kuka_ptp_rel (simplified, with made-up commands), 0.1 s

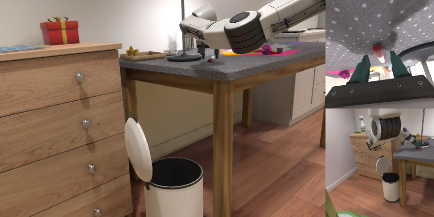R joints -88 63 78 84 -87 -61 37, 845 299 782, 64 -27 -71, 39 92 0, 49. Torso joints 249. Camera -389 649 919, 95 -10 -28, -12 -99 -5

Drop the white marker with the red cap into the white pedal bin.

PTP_REL {A1 0.00, A2 -0.15, A3 0.04, A4 -0.10, A5 0.07, A6 0.06, A7 0.14}
